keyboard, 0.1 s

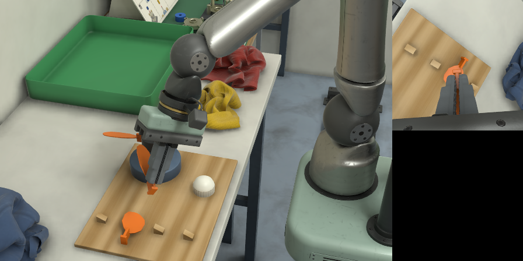R -81 677 788, -31 89 -32, -83 -42 -36, 4. Camera 816, -1 59 81, 100 1 0

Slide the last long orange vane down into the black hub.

> w9 i7 q9 j4 x4
